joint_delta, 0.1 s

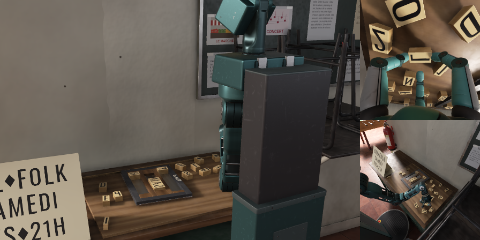R joints 30 23 100 -34 -102 -120, 439 -264 45, 10 4 -99, 20 98 5, 51, tips 0 -35 152, 31 18 152, -27 15 151. Torso joints 594. Base. Camera -847 669 765, 86 -43 -28, -45 -89 1

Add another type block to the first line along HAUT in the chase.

R495516526489464490485t500503499i495497499m501500500 B500500500
